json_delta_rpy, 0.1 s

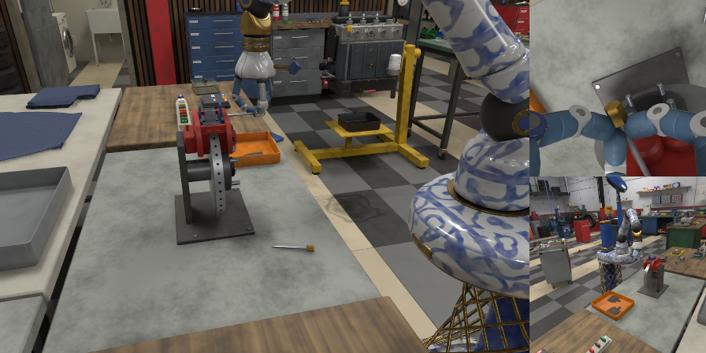R 464 -330 1026, 4 0 -100, 81 59 3, 4, tips 0 -12 131, 12 7 132, -5 1 131. Base. Camera 654 540 1318, -21 -86 -46, -97 24 -1

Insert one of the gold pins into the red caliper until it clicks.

{"arm": {"position": {"x": 2.3, "y": 0.4, "z": 0.8}, "grip": 0.00}}
